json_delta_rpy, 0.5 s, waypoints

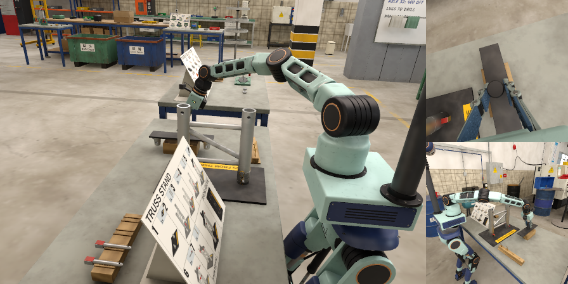R 575 -523 127, 42 0 -91, -2 -100 0, 34. Base. Camera 322 783 671, 7 -90 -42, -99 -10 4

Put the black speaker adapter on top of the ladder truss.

{"arm": {"position": {"x": -29.1, "y": 31.8, "z": 101.3}, "rotation": {"roll": -0.1, "pitch": -0.5, "yaw": -0.6}, "grip": 0.00}, "base": {"forward": -0.1, "left": 0.0, "turn_left": 0.0}}
